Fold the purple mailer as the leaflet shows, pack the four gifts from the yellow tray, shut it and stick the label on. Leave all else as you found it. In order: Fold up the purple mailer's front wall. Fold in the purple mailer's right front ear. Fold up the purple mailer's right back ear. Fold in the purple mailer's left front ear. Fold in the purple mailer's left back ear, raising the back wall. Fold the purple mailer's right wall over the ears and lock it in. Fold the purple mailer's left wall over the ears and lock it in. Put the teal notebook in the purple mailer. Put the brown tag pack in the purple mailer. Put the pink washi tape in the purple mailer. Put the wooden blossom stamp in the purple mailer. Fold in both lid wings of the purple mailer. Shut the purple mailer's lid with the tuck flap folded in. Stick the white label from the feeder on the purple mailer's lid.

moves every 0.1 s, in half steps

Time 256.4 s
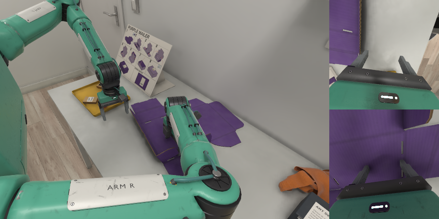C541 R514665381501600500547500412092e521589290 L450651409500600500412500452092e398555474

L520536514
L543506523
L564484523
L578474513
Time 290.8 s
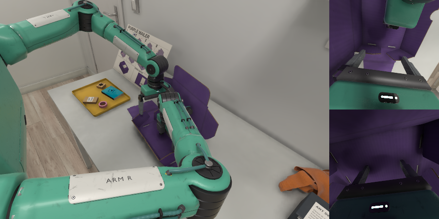C541 R507665386501600500551499414092e519590296 L491646416492600496414491449110e420561464

L498528499505498491460
L500534503509498484460
L499536502507498488460
L497530500504500493472
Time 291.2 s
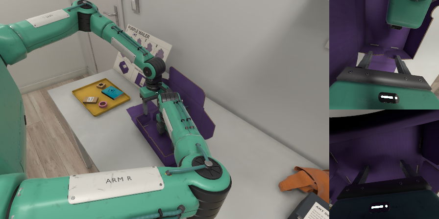C541 R507665386501600500553499415092e519590296 L492648417499600500414499448060e420561464

hold
hold
hold
hold
R505506488494504498500
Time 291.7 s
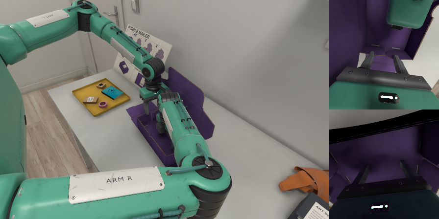C541 R507665386500600500553499415092e519590296 L492648417500600500414500448059e419561465

R507474482496502499500
R510430479498502499500e514460483
R508398481501500498500e518442476
R510404479502498501500e515450473
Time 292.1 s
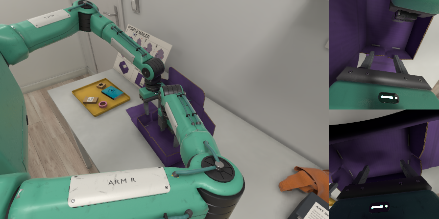C541 R509652383501600500553499415092e522583291 L492648417501600500414500449059e419561465

R516428472502498501500e511466468
R530454455e512476452
R546476437e511482434
R556486421e509490421
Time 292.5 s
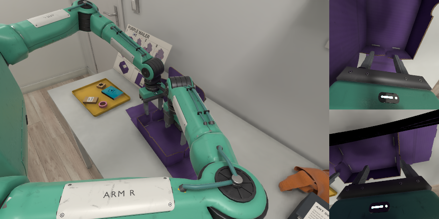C541 R516641373500600500553500415092e525576280 L492648417501600500414501449059e419560465

R563490412e505492413
R566500409e501492415
R563510409497500500500
R562516411496500499500
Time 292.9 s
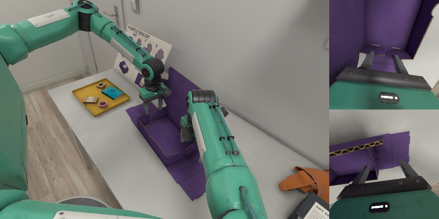C541 R530641353500600500553500415092e525575260 L492648417501600500414501449059e419561465

R562524411497500497500
R556542419497500497500
R549560429e489514454
R538564446e490518468
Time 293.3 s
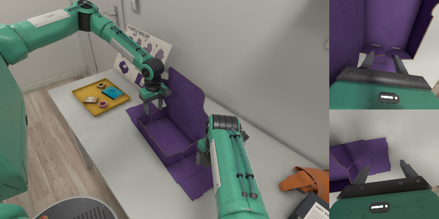C541 R543650335501600498554497416092e523577246 L492648416501600500414501449059e419561465

R528552461
R512532479
hold
R499500502
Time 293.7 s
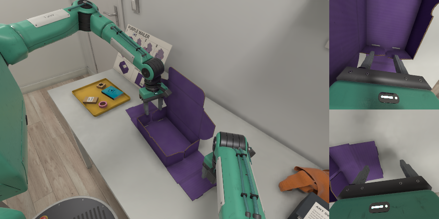C541 R547657329501600497554497416092e521580243 L492648416501600500414501449059e419560465

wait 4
R499498502
hold
hold
R499500502
hold
R499500502500500500460
R499500502500500500460
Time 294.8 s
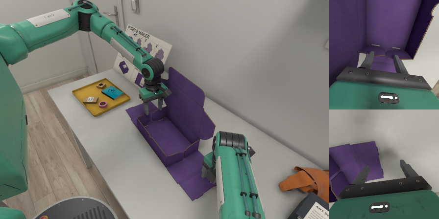C541 R547657330502600497553497416088e521580243 L492648416501600500414501449059e419560465

R499498502500500500460
R498498499500500500460
R498500499500500500460
R499500502500500500473
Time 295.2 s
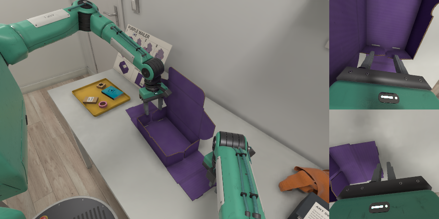C541 R547657329501600497553497416006e521580243 L492648416501600500414501449059e419560465

hold
hold
R500508500
R501526498
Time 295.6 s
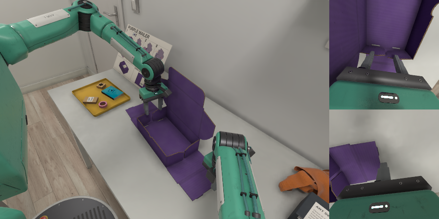C541 R547658330501600498553497416000e521580243 L492648416501600500414501449059e419560465

R503536497500498500500
R501530498
R500524500
R499518502
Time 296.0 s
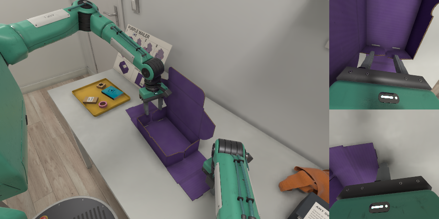C541 R547665329501600497554497416000e521584244 L492648416501600500414501449059e419560465

R499512502
R499506502
hold
hold
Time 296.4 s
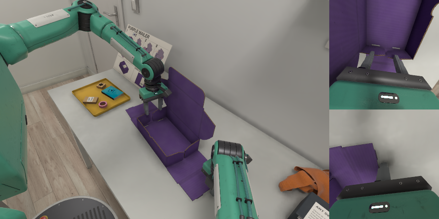C541 R547666329502600498554497416000e521584244 L492648416501600500414501449059e419561465

R496502505 L497522500
R492500509 L497524500500500500500
R490500515
R491498514
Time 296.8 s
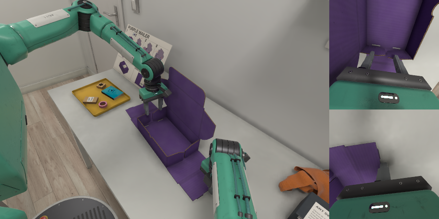C541 R546666331502600497554497416000e521585245 L492648416501600501414502449058e419561465

R494488508 L494524500
R492476509e503488503
R493462512e504478501
R491450516504500501500
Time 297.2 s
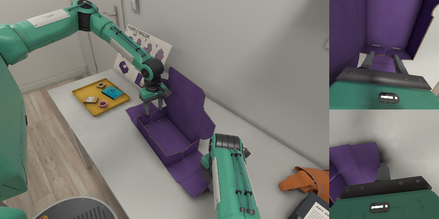C541 R545660332502600497554497416000e522582246 L492648417501600501414502448058e419561465

R488446521507500504500
R481446529509500505500
R475452539509500508500
R475460539509498508500
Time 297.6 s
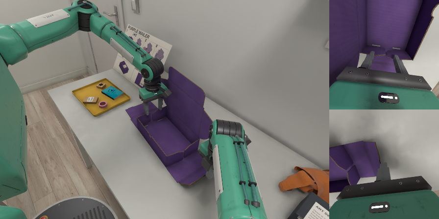C541 R542650338498600503554504416000e522579246 L492648417501600501414502448058e419561465

R494474510512498507500
R515490476518500510500
R524514462518500510500
R522534464515500510500
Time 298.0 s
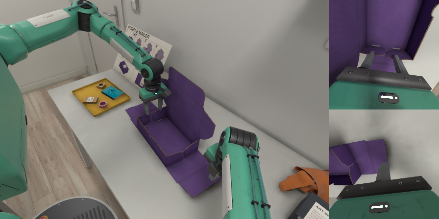C541 R544650333491599514554517417000e520580239 L492648416502600501414502448058e419561465

R518550473514500509500e488520474
R514558480512502507500
R507558488
R501552498503500503500
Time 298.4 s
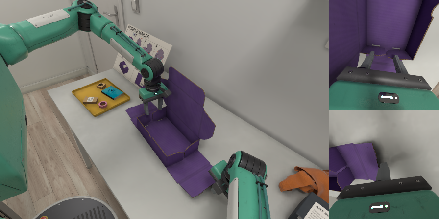C541 R547663329486597521552525418000e518585234 L492648416502600501414502448058e419561465

R499530502
R499508502
hold
hold
R493498512
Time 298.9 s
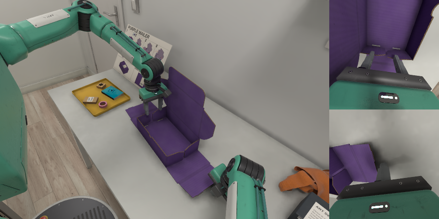C541 R547665329486597522552526419000e517587235 L492648416502600501414502448058e419561465

R486498522502500501500
R489488519512500507500
R493474512522500514500
R495464509527500518500
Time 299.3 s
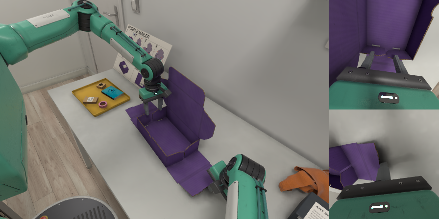C541 R545663333481593530550536421000e517588234 L492648416502600501414502448058e419561465

R493462512530500520500
R489458519531500519500
R484456528530500517500e493508489
R476456538524500515500
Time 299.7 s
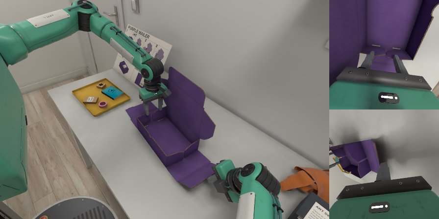C541 R542654336468580550544559432000e514591229 L492648416502600501414502448058e419561465

R471460544517500511500
R465468551509500508500
R465474554
R478484536
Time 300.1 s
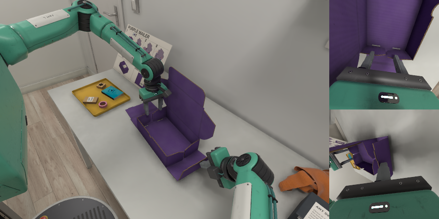C541 R536646347464574556540567438000e515592232 L492648416502600501414502448058e419561465

R491494514
hold
hold
R494510510502498501540
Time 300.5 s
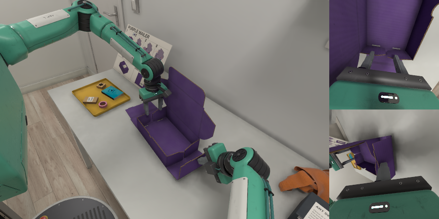C541 R535645348464574556540567438000e516591233 L492648416502600501414502448058e419561465

R486516520504500501540
R485514521504500501540
R487506518503500503540
R490502518503500503536
